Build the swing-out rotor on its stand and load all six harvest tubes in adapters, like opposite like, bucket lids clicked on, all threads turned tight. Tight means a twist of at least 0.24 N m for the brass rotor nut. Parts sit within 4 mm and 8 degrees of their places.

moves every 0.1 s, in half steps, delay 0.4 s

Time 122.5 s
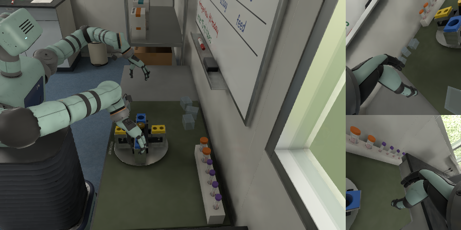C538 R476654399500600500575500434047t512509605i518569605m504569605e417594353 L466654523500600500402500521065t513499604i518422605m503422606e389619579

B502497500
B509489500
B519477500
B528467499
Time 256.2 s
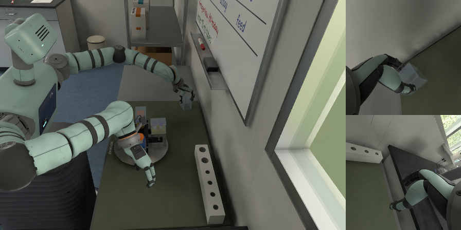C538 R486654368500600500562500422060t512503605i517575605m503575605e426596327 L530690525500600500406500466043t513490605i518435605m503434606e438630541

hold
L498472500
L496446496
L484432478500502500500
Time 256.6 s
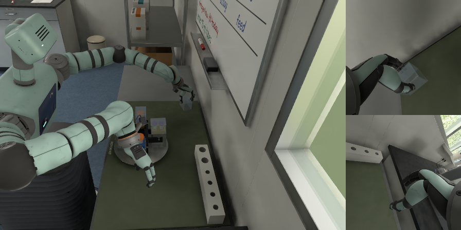C538 R486654368500600500562500422060t512503605i517575605m503575605e426596327 L530690525500600500406500466041t513489604i518435605m504434605e438630541

L472428457500504500500
L464434438500506500500e496462502
L457444424500506500500e498462496
L454452415500506500500e499464492
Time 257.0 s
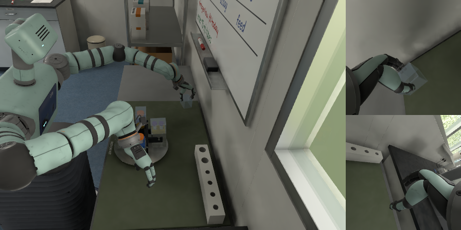C538 R486654368500600500562500422060t512503605i517575605m503575605e426596327 L530684525500600500406500466041t513489604i518435605m504435605e437627541

L452454415500506500500
L450458415500506502500
L452460413500508502500
L452460413500508502500
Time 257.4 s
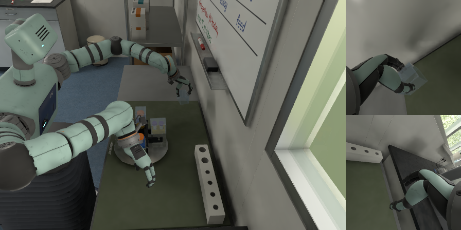C538 R486654368500600500562500422060t512503605i517575605m503575605e426596327 L523671512501600500405501469041t513489605i518435605m504435605e435619543

L450462413500506502500
L450462413500506500500
L450464413500508500500t503471493
L450466413500508502500
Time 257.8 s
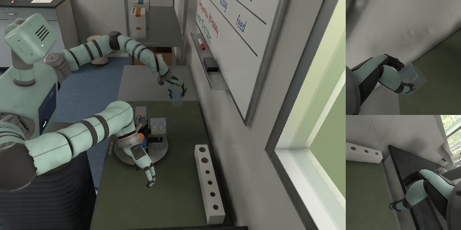C538 R486654367500600500562500422060t512503605i517575605m503575605e426596327 L513662494501600500403501474041t513489605i518435605m504435605e436612540

L452466413498506502500
L452468413498506500500
L450472413500506500500
L450474413500508500500
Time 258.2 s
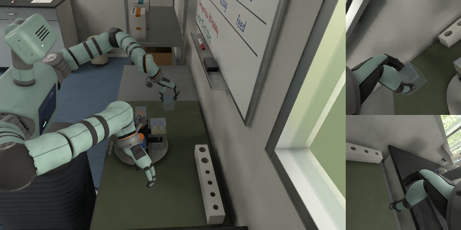C538 R486654367500600500562500422060t512503605i517575605m503575605e426596327 L503654474501600501402501479041t513489605i518435605m504435605e438605533

L450476413500508500500
L448482413500506500500
L448488413498506500500
L454500417498506502500
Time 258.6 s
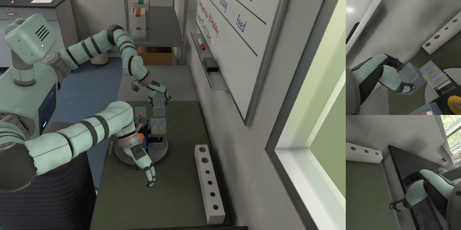C538 R486654367500600500562500422060t512503605i517575605m503575605e426596327 L493648455501600500401501484041t513489605i518435605m504435605e441598521

L459514430500506502500
L472522455500506500500
L486524481
L492516495
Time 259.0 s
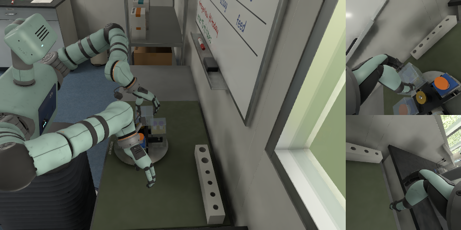C538 R486654367500600500562500422060t512503605i517575605m503575605e426596327 L482645435501600500401501489041t513489605i518435605m504435605e442592505

L496506500
Lt504471493
hold
hold
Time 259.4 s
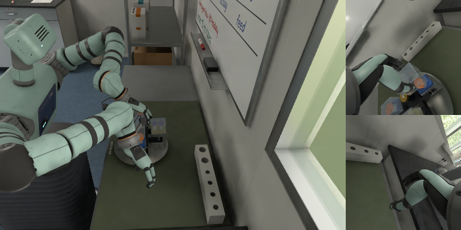C538 R486654367500600500562500422060t512503605i517575605m503575605e426596327 L476650423500600501400500492041t513489605i518435605m504435605e443593495

hold
hold
hold
L498496504
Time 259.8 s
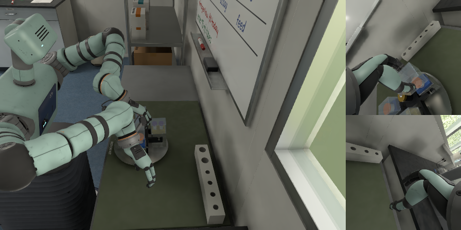C538 R486654367500600500562500422060t512503605i517575605m503575605e426596327 L476651423500600500400500492041t514489605i518435605m504435605e443593495

L499496506
hold
hold
Lt501471493
hold
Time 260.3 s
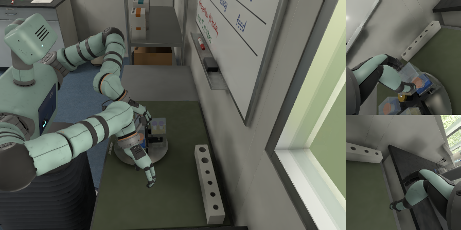C538 R486654367500600500562500422060t512503605i517575605m503575605e426596327 L476651423500600500400500492041t515489605i518435605m504435605e443593495

L498498502500502500500
L500500504498504500500
L499504506
L500510504
L498518502
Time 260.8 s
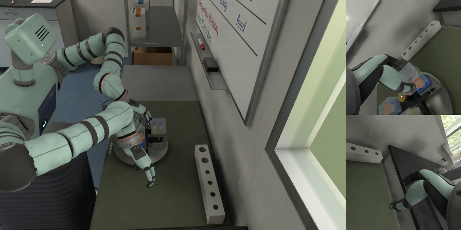C538 R486654367500600500562500422060t512503605i517575605m503575605e426596327 L476651424500600500400500493041t515489605i518435605m504435605e443593495

L496526502
L498526502
L498522502
L498516502
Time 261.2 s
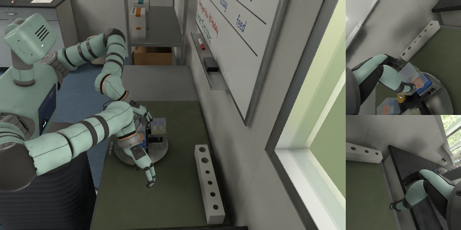C538 R486654367500600500562500422060t512503605i517575605m503575605e426596327 L477653424500600500400500494041t514489605i518435605m504435605e444595497

L498506502
L498500504
hold
hold
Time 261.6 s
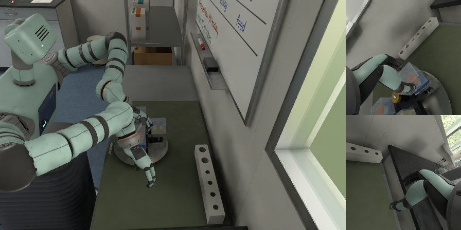C538 R486654367500600500562500422060t512503605i517575605m503575605e426596327 L476659424500600500400500494041t514489605i518435605m504435605e446598496

Lt500471493
hold
hold
L498498500
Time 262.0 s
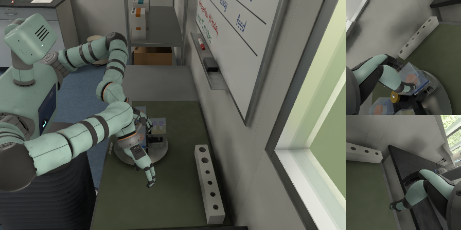C538 R486654367500600500562500422060t512503605i517575605m503575605e426596327 L476660424500600500400500494041t514489605i518435605m504435605e446599496

L498502500
L498506502
L498508502
L498510502
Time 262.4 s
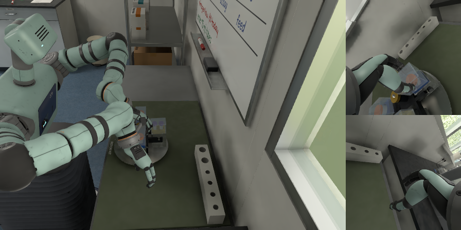C538 R486654367500600500562500422060t512503605i517575605m503575605e426596327 L476660424500600500400500494041t513489605i518436605m504435605e446599496

L496514500
L496518500
L498524500
L498532502
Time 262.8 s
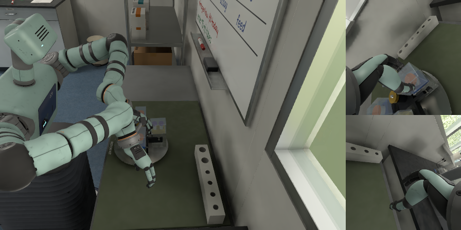C538 R486654367500600500562500422060t512503605i517575605m503575605e426596327 L477661424500600500400500494041t513489605i518436605m504435605e446600496

L498520502
L498526504
L498528504
hold
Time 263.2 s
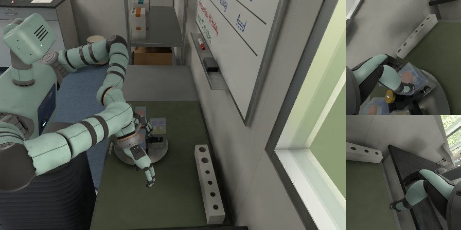C538 R486654367500600500562500422060t512503605i517575605m503575605e426596327 L476664423500600499400500494041t513489604i518436605m504435605e447601495

L498516504
L498506504
L498498504
L497490506
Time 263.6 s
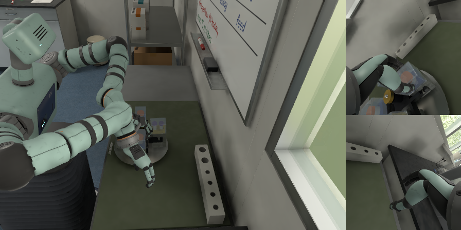C538 R485654367500600500562500422060t512503605i517575605m503575605e426596327 L476666423501600499400501494041t512489604i518436605m504435604e447602495

L497484506
L498480504
L496480504
hold
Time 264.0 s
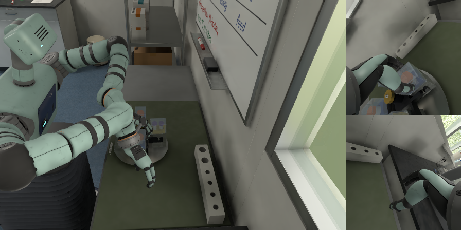C538 R486654367500600500562500422060t512503605i517575605m503575605e426596327 L476665423500600500400500494041t512489605i518436605m504435605e447602495

hold
hold
L498502502
L498508502
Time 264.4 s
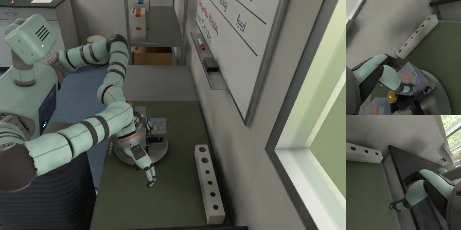C538 R486654367500600500562500422060t512503605i517575605m503575605e426596327 L476663424500600500400500494041t512489605i518436605m504435605e446600496

L498506502
L498502502
hold
hold
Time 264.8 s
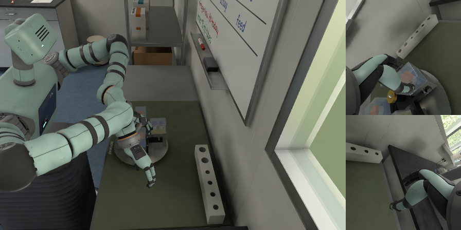C538 R486654367500600500562500422060t512503605i517575605m503575605e426596327 L477664424500600500400500494041t512489605i518436605m504435605e447600496

Lt502478496i499514497m500508498
Lt501492499i500505499m500503499
L496494502t500501500i500499500m500499500
L496490502t500501500i500499500
L498478502t500501500i500498500m500498500
L499466506t500502500i500498500m500498500
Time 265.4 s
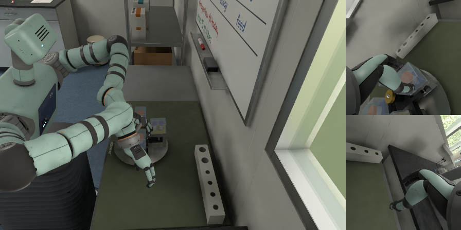C538 R486654367500600500562500422060t512503605i517575605m503575605e426596327 L477665424500600500400500494041t512489605i518436605m504435605e447601495

L512460521t500505500i500495500m500495500
L528460539t500509499i500490500m500490500
L543470554500498500500t500512500i499486500m500485500
L552480565500496500500t500511500i499486500m500487500
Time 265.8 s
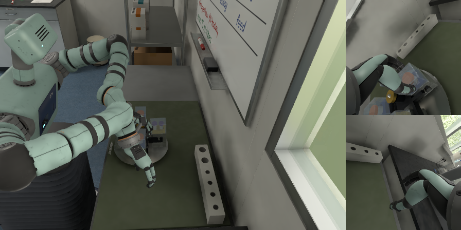C538 R486654367500600500562500422060t512503605i517575605m503575605e426596327 L477663424500600500400500494046t513492605i518434605m504433605e446600495

L552490565
L545498559500498500500
L528508541
L514512521502498498500
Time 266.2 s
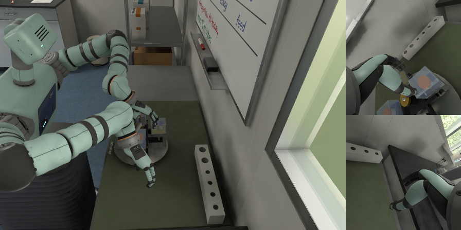C538 R486654367500600500562500422060t512503605i517575605m503575605e426596327 L482655431500600500400500494065t512501604i518423606m504423606e445598503

L505508511
L500502504500500500500
hold
L498498502
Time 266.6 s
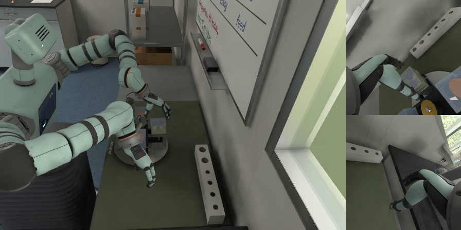C538 R486654367500600500562500422060t512503605i517575605m503575605e426596327 L492656443500600499400499492080t512507604i518414605m504415605e445602513

hold
hold
L500518502t500497500i500501500m500502500
L500536502t500495500i500503500m500505500
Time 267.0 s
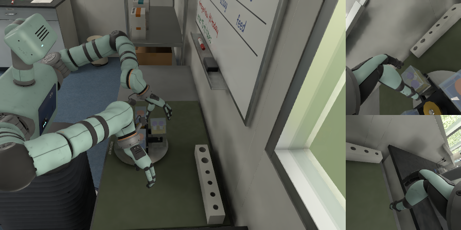C538 R486654367500600500562500422060t512503605i517575605m503575605e426596327 L493657445500600500400500492080t512507604i518414605m504415605e445602513

L500532500t500495500i500503500
L498520502t500495500i500504500m500505500
L498510502t500495500i500504500m500505500
L498502502t500495500i500504500m500505500
Lt500495500i500504500m500505500
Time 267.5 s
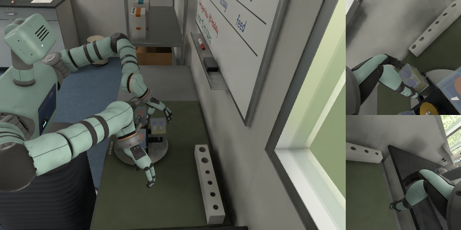C538 R486654367500600500562500422060t512503605i517575605m503575605e426596327 L494662444500600500400500492073t513503605i518417606m504418605e446605513

Lt500501500i500504500m499500500
Lt500501500i500504500
Lt500489500i500504500m500503499
Lt501477499i500510501m500507500
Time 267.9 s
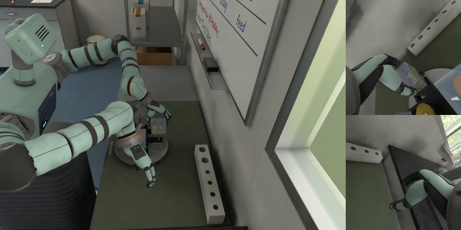C538 R486654367500600500562500422060t512503605i517575605m503575605e426596327 L494665444500600500400500492063t513498604i517422606m504423605e447607513

Lt502469496i500516500m500510499
Li500517499
Li500519499m500512499
hold
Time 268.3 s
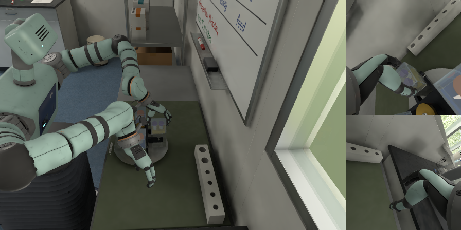C538 R486654367500600500562500422060t512503605i517575605m503575605e426596327 L494665444500600500400500492061t513497604i517424605m503424605e447607513

hold
L498500502
L498506502
L498512502
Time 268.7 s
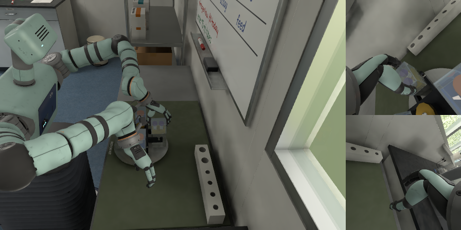C538 R486654367500600500562500422060t512503605i517575605m503575605e426596327 L494665444500600500400500492059t513496605i518424606m503424605e447607513

L498518502500498500500
L498524502
L500528502
L500528502
